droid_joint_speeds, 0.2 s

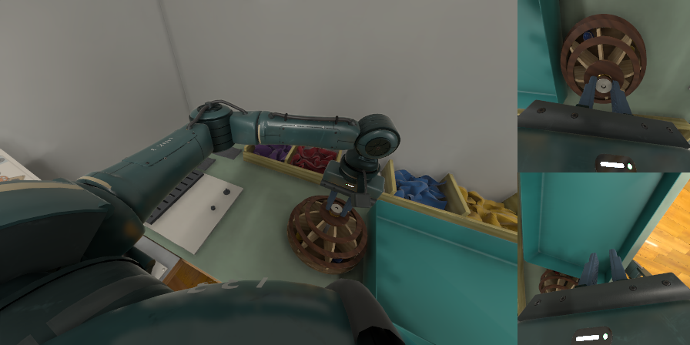R joints 131 79 -121 123 -79 94 -84, 349 -343 1032, 1 0 -100, -81 -59 -1, 21. L joints 86 10 -85 91 86 -94 -105, 425 -29 964, 0 0 -100, 10 99 0, 26. Torso joints 397. Base. Head 26 43. Camera 104 37 1330, 66 32 -68, 44 -90 0

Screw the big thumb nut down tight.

[0.06, -0.03, 0.05, -0.03, 0.08, 0.08, 0.00, 0.81, 0.14, 0.01, -0.06, -0.01, 0.13, 0.04, -2.15, 1.00, -0.034, 0.000, 0.000, 0.00, 0.00, 0.00]
